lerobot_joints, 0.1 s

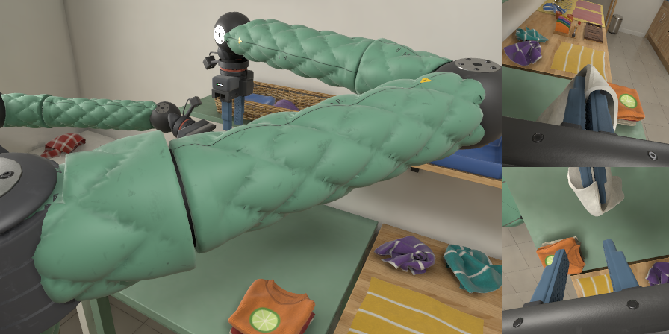R joints 99 40 -90 113 -81 93 -16, 692 -90 1232, 0 0 -100, 100 -1 0, 40. L joints 69 44 -80 109 132 -30 -62, 720 -46 1133, -1 -97 -26, -100 1 0, 3. Torso joints 797. Base. Camera -31 -546 1558, 77 43 -46, 50 -87 3
{"right_j1.pos": 99.3, "right_j2.pos": 39.6, "right_j3.pos": -89.9, "right_j4.pos": 113.2, "right_j5.pos": -81.4, "right_j6.pos": 92.6, "right_j7.pos": -15.7, "right_grip.pos": 37, "left_j1.pos": 68.7, "left_j2.pos": 43.6, "left_j3.pos": -79.9, "left_j4.pos": 109.3, "left_j5.pos": 131.5, "left_j6.pos": -30.1, "left_j7.pos": -61.6, "left_grip.pos": 3, "t1.pos": 796.7, "forward.pos": 0.0, "left.pos": 0.0, "turn_left.pos": 0.0}

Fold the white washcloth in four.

{"right_j1.pos": 99.3, "right_j2.pos": 39.6, "right_j3.pos": -89.9, "right_j4.pos": 113.2, "right_j5.pos": -81.4, "right_j6.pos": 92.6, "right_j7.pos": -15.8, "right_grip.pos": 37, "left_j1.pos": 68.7, "left_j2.pos": 43.6, "left_j3.pos": -79.8, "left_j4.pos": 109.3, "left_j5.pos": 131.5, "left_j6.pos": -30.1, "left_j7.pos": -61.7, "left_grip.pos": 0, "t1.pos": 796.7, "forward.pos": 0.0, "left.pos": -0.1, "turn_left.pos": 0.0}
